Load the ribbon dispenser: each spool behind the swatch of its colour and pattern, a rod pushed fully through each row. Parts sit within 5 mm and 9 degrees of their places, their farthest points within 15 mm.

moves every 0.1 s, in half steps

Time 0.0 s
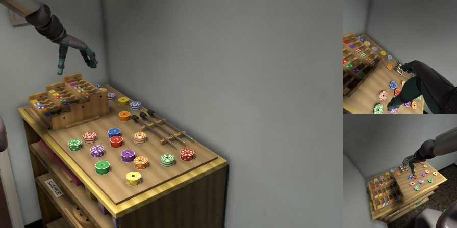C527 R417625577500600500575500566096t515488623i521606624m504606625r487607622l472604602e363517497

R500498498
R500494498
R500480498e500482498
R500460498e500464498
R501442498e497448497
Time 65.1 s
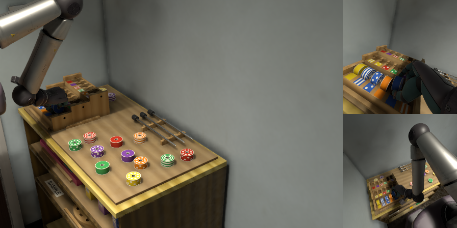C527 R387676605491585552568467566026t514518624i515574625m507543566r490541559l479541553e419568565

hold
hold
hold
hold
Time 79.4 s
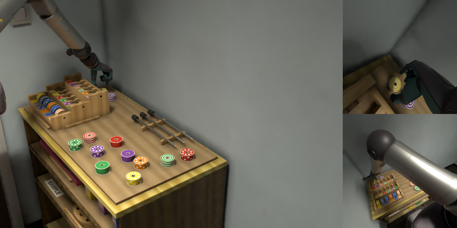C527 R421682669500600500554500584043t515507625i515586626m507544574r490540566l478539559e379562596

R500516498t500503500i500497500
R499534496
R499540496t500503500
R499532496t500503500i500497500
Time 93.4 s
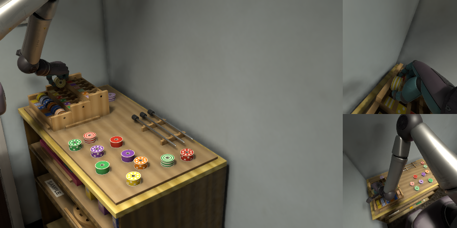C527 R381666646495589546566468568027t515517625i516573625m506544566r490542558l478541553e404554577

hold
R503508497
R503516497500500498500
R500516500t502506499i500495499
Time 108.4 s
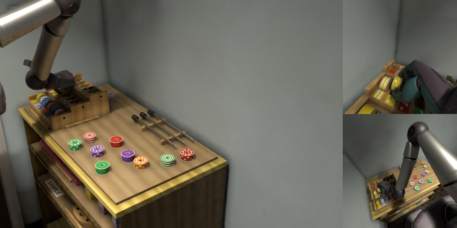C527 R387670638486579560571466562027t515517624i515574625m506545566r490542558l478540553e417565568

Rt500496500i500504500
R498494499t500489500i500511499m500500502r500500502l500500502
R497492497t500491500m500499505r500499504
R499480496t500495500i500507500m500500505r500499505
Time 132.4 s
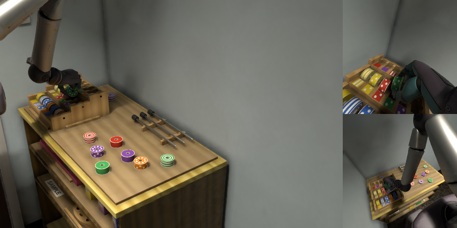C527 R398666624495589546567468567026t515518624i515574626m507545566r490542559l479541553e413550562

R494512493500506498500
R491514496500506498500
R494512499
R498512499507502504500
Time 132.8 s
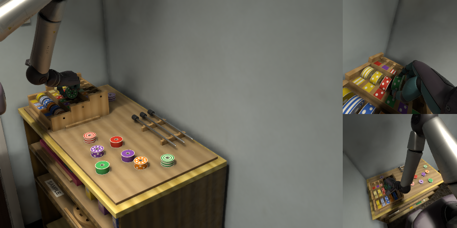C527 R397668624497589546568468566026t515518624i515574626m507545566r490542559l479541553e413552564

R503514495513500509500
R507516488523500517500
R511512485530500521500
R509508485525500519500
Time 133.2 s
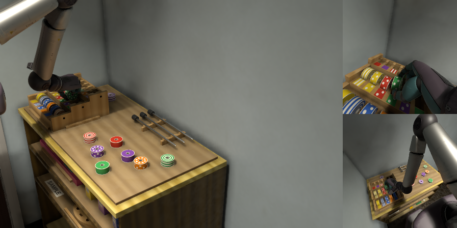C527 R397670624493585553570467563026t515518624i515574626m507545566r490542559l479541553e419559561

R505506488515500513500
hold
R499502496
hold
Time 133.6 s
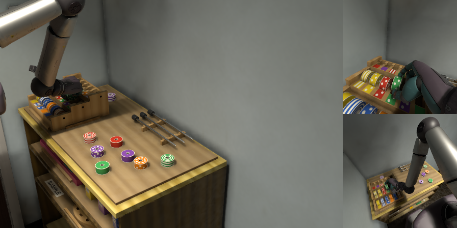C527 R398670623487579561572465560026t515519624i516575626m507545566r490542559l479541553e422563557

hold
hold
Rt501503500i500496500
R499500496t500499500i500499500
R500498498t500498500i500502500
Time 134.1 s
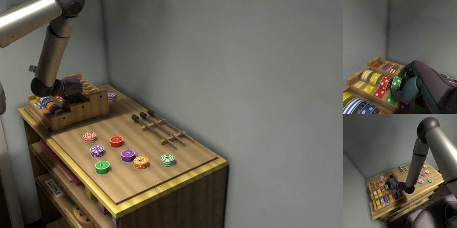C527 R398670622487579560572466560027t515518624i516575626m507545566r490542559l479541553e422563557

R500496498t500496500i500504500
Rt500490500i500511500m500500502r500500502l500499501
R498492499i500511499m500499505r500500503l500500502
R498480499498500499500i499507499m500500505r500500504l500500503
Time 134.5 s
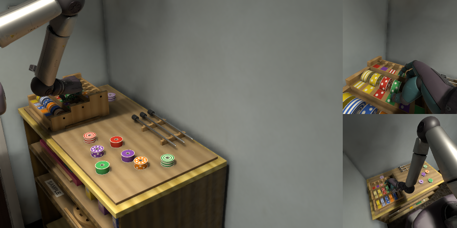C527 R398670622487579560572466560040t515510624i516585626m507544568r490542560l478541554e422562557

R498468499493500496500m500499505l500500503
R498458500485502489500i499500500
R498454500475502483500m500500503r500500502l500500502
R500460492468502479500l500500501
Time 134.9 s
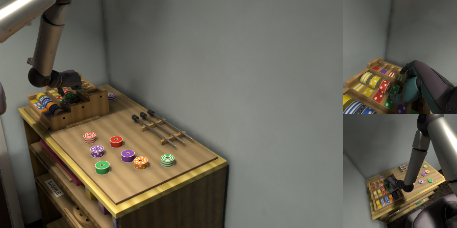C527 R398664622492585553571467563043t515507624i515587625m507543574r490542564l478541558e417553558

R507468478465500476500l500499501
R516480457461500475500r500499501
R527490436458502473500
R536500419458502471500r500499501l501499501
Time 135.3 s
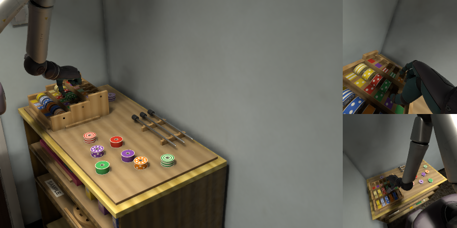C527 R401661617503593536567471568043t515507624i515587625m507544574r490541565l478540558e406539560

R539508408456502472500
R545514398455502470500
R547516392455502470500
R550520387455502470500
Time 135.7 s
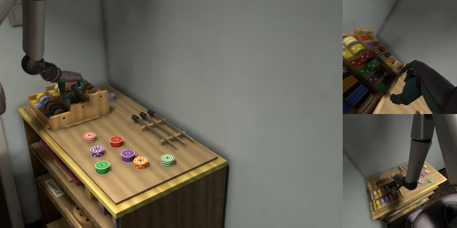C527 R409664598521597510563478574043t515507624i515587625m507544574r490540566l479539559e400534562

R551522382455502470500
R553526380456502472500
R552528378456502472500
R553528380455500470500
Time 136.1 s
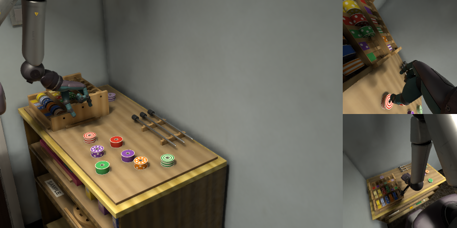C527 R418668579536592487561487578043t515507624i515587625m507544574r490540566l479539559e398535566

R553530380455502470500
R553532382455502470500
R552534384455502470500e527580543
R549536389455502470500
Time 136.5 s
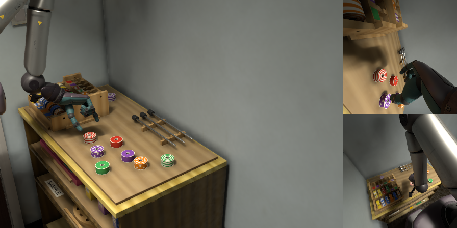C527 R427673559550579466560496580043t515507624i515587625m507544574r490540566l479539559e401545572

R545538396458502471500
R535542417461500475500
R524544440468500479500
R512542464475500483500
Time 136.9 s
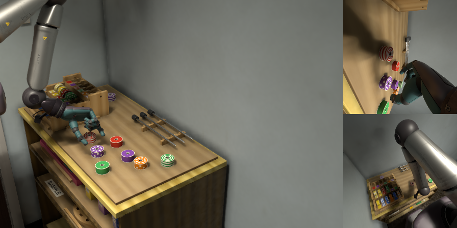C527 R433679546560563451561505579043t515507624i515587625m507544574r490540566l479539559e405561579

R503536481483502488500
R501524494488500493500
hold
R500504500498500499500
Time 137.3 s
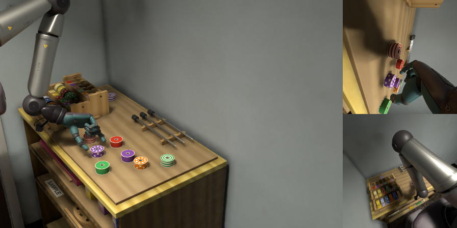C527 R434682545562557447561507579043t515507624i515587625m507544574r490540566l479539559e404569584

hold
hold
hold
R500518498t500504500i500495500
R501534498
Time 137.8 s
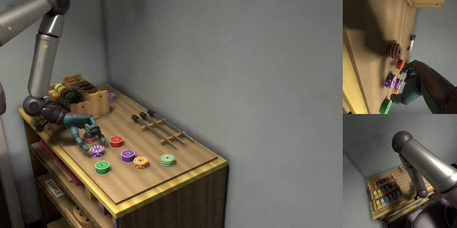C527 R434684545562557446561507579040t515509624i515584625m507544574r490540566l479539559e404570584

R501540498t500504500i500495500
R502534500t500504500i500495500
R500520498i500495500
Rt500503500i500495500
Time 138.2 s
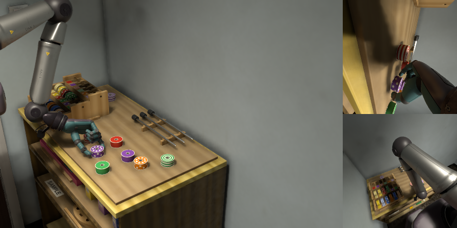C527 R434689545562557446561507579033t515513624i515579625m507544574r490540566l479539559e405576585

Rt500504500i500495500
Rt500504500i500495500
Rt500504500i500495500
Rt500501500i500499500
Rt500505499i501495499m500500498r500500499l500500499
R500498498t500506499i501494499m500500497r500500497l500500497
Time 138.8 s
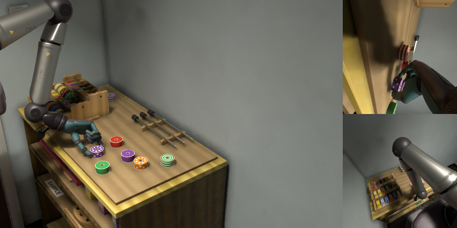C527 R434689545562557446561507579028t515516624i515574625m507544574r490540566l479539559e405577585

R500488498t500507499i501493499m500500497
R500472498502500500500m500500497r500500497l501500497
R500452498507500502500m500500497r500500497
R498438500512500507500m500500497l500501498
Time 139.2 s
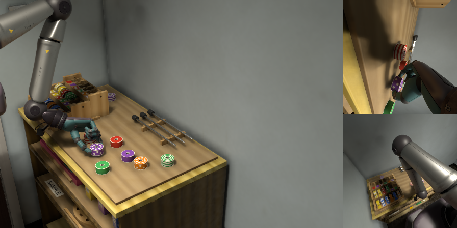C527 R434686545562558447561507579027t515517624i515573625m507544570r490540562l479539555e405573584

R495438512517498512500m500500497r500501498
R486446528520498516500
R476452553527498518500m500500498r499501498l500501499e488400462
R467454576532498521500e481396457
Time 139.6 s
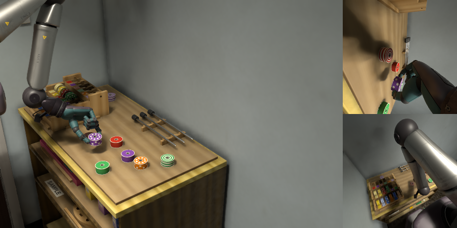C527 R432677549558568454560503580027t515517624i515573625m507544567r490541559l479540554e404558579

R459452594537498524500e475394450
R454454604540498527500
R451454611540498529500
R450456613540498529500
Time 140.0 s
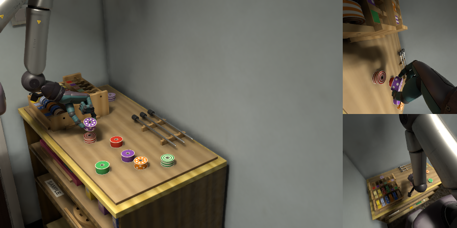C527 R425671566547583470560495580027t515517624i515573625m507544566r490541559l478541553e399542571

R450456615540496529500
R451458617542496529500
R452460615542496529500
R452464613542498529500
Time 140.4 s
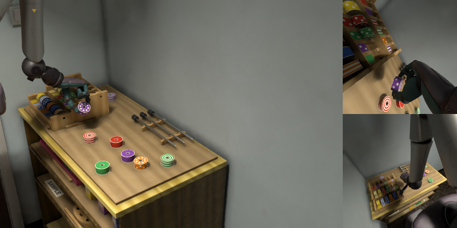C527 R417665585534594491560486579027t515517624i515573625m507544566r490541559l478541553e395532565

R453466608542498529500
R454470606542498527500t501506500r500501500
R458474597542498527500
R462480590540496527500
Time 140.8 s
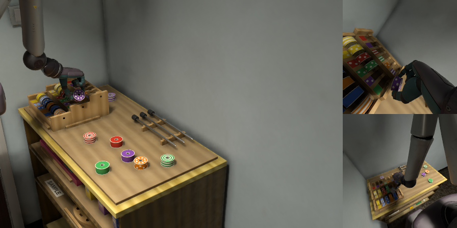C527 R409660604519597513562478575027t515517624i515573625m507544566r490542559l478541553e396530561

R469488574540496527500
R475496558537496526500e561540479
R484508537534498522500e571552478
R494518516530498521500
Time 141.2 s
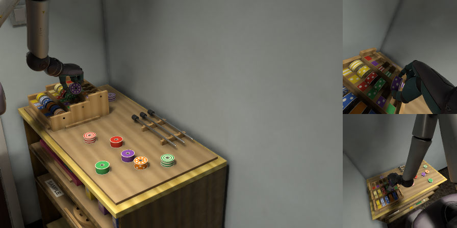C527 R404659615505594532564472572027t515517625i515573625m507544566r490542559l478541553e404535558

R499526504527498518500
R501530498522498515500
R499530494515500511500
R497528495510500506500
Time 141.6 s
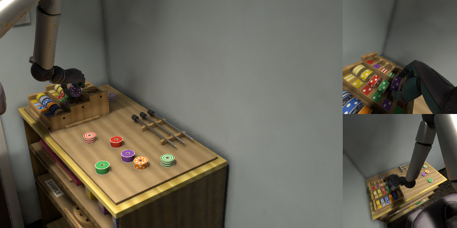C527 R404663616496590544566469568027t515517625i515573625m507544566r490542559l478541553e414545555

R499520496
hold
hold
hold
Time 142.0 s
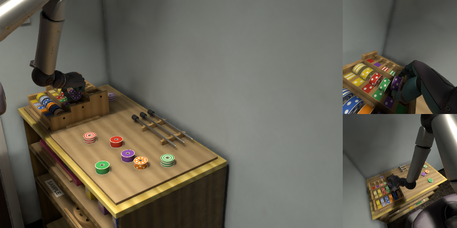C527 R404666616496589546567468568027t515517625i515573625m507544566r490542559l478541553e417549555

hold
R500506500
R500514500
R497514503
R495512505
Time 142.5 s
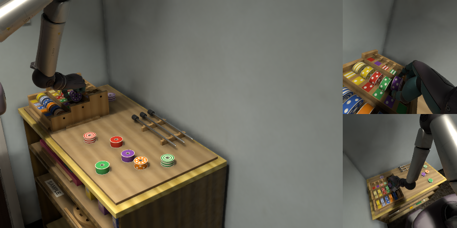C527 R403668616496589546567468568027t515517625i515573625m507544566r490542559l478541553e417550556

R499512502505500505500
R503514495513500509500
R507514488523500517500
R510510483530500521500
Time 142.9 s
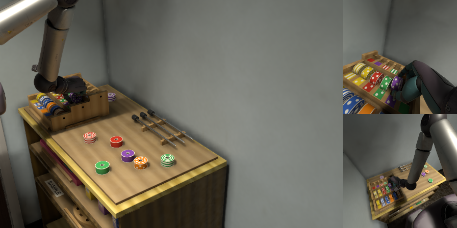C527 R404670617491585552568467565027t515517625i516573625m507544566r490542559l478541553e421555554

R509506485525500519500
hold
hold
Rt502506499i499493499
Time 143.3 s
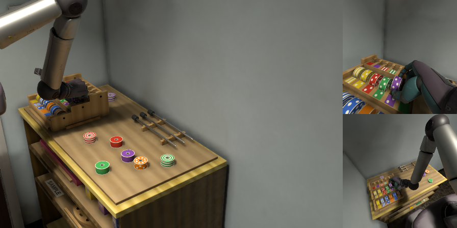C527 R404670616486579560570466562027t515517625i516573625m507544566r490542559l478541553e426561548

hold
hold
hold
hold
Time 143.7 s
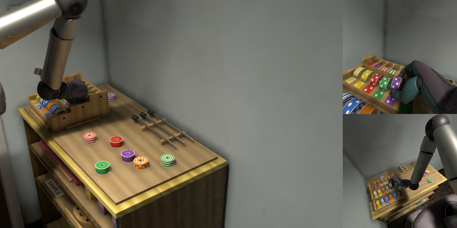C527 R404670616485579560570466562026t517517624i515574626m507544566r490542559l478541553e426561548

hold
hold
hold
Rt499506499
Rt500503500i500497500
